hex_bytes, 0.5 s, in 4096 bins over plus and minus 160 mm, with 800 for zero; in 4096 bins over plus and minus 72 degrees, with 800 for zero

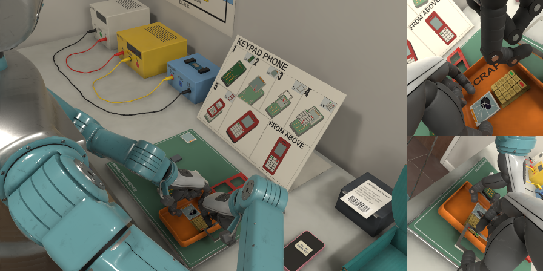R 55 730 579, 0 100 0, -59 0 80, 22, tips 16 21 107, 17 71 108, 6 45 63. L -5 762 676, 2 100 -4, -80 -1 -59, 31, tips 15 -14 114, 16 -78 116, 6 -43 72. Base. Camera 789, 2 62 79, 100 -4 0

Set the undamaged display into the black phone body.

7FC7FF7FC800800800EDA8008008008008008008008008004D85D86CA7F07EEA8E9B77FB8748097F378B7FB8007FF823800800800
